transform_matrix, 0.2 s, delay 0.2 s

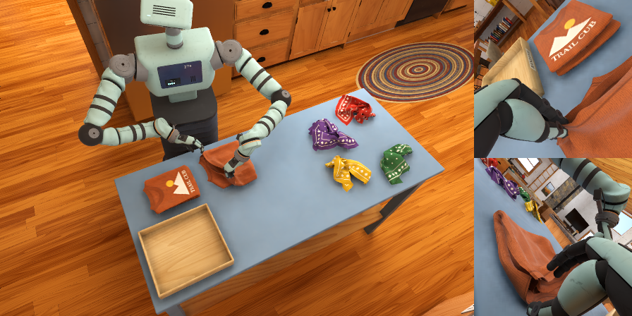R 316 6 894, 26 39 -88, 49 73 47, 45, tips 13 11 104, 18 68 105, 4 68 106. L 504 121 933, -3 9 -100, -35 93 9, 0, tips 12 -35 105, 19 -42 106, 4 -38 104. Base. Camera 1192 -81 2098, -54 18 -82, 27 96 3
right matrix: -0.828 0.494 0.264 0.316 0.560 0.733 0.386 0.006 -0.002 0.468 -0.884 0.894; gripper: 0.045; thumb: 0.013 0.011 0.104; index: 0.018 0.068 0.105; middle: 0.004 0.068 0.106
left matrix: -0.936 -0.349 -0.031 0.504 -0.351 0.932 0.087 0.121 -0.002 0.093 -0.996 0.933; gripper: 0.000; thumb: 0.012 -0.035 0.105; index: 0.019 -0.042 0.106; middle: 0.004 -0.038 0.104
base: 0.000 0.000 0.000

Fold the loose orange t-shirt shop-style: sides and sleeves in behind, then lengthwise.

right matrix: -0.823 0.503 0.265 0.316 0.568 0.728 0.384 0.006 0.001 0.467 -0.884 0.896; gripper: 0.039; thumb: 0.013 0.014 0.104; index: 0.018 0.065 0.105; middle: 0.004 0.066 0.105
left matrix: -0.936 -0.349 -0.031 0.505 -0.351 0.932 0.086 0.121 -0.002 0.092 -0.996 0.932; thumb: 0.015 -0.058 0.096; index: 0.016 -0.027 0.099; middle: 0.004 -0.034 0.102
